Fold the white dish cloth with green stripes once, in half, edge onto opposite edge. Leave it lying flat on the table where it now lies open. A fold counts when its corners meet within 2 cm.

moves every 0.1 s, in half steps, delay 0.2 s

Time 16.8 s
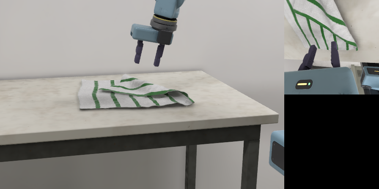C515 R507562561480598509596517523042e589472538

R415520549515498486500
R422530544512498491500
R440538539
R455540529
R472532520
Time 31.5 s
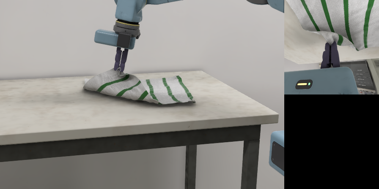C515 R488567563481598497598518493002e578506552

R583500540496520507500e590490533
R580472515497514505500e591472519
R574448493498506503500
R567434477498502503500
R561430469499502506500
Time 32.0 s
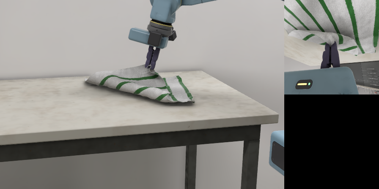C515 R509566576476597498594523474002e600504562

R549442453500498507500
R535460437500494507500e556470492
R502488427503486511500
R472516423505480515500
R472536425507476516500
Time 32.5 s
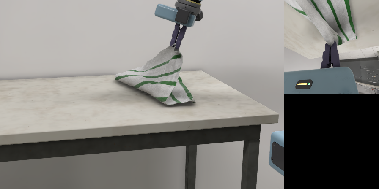C515 R524550566470595498593528475002e620490560

R495544434509474517500e512528514
R528554454510474518500e543536518
R550564467510474518500e563542519
R548570478508480519500
R531574483505488519500
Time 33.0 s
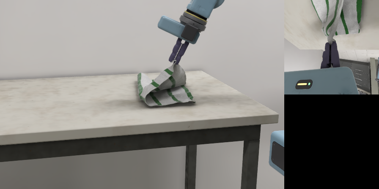C515 R523559548457590496590543498002e624496563

R516568489502496515500
R510556492500498512500e520558517
R505540496498500508500e513548513
R501526498499500506500
R500512500
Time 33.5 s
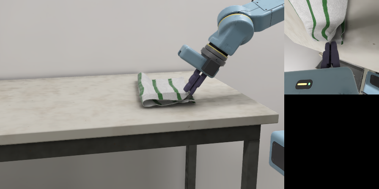C515 R531577543444583495582556509002e634510568

hold
hold
R500500500
hold
hold
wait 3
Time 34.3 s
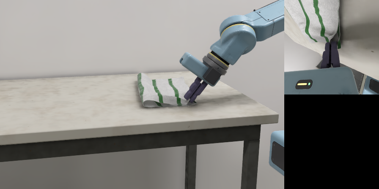C515 R531581543442581494581559508002e635514569

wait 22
R504498498
R507498497
R507498497
R507498497
hold
R501500498
hold
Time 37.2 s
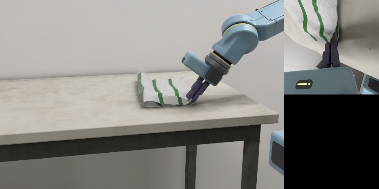C515 R533580542442581494581559508002e636513568

hold
R500500500500500500514
hold
hold
hold
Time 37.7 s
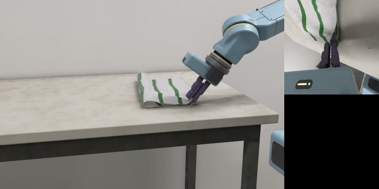C515 R533580542442581494581559508008e637513568

hold
hold
R509492501500500500529
R516480500
R523460504499500497500
R524448507500500493500e518450481
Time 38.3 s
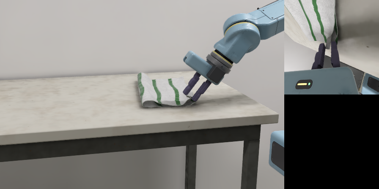C515 R534579542442581494581559508022e637512568

R514452508501500482500e493438480
R504460509503500472500e467428478
R495462509503500467500e451432477
R494456510503500467500e447438475
R494454510502502469500e448444474
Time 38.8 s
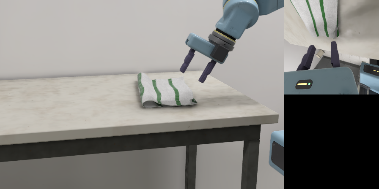C515 R538567544455589496589545509045e638498563

R495458509501502470500
R496466507501500475500
R494474506502500480500
R497482505501500487500
R498488503501500491500
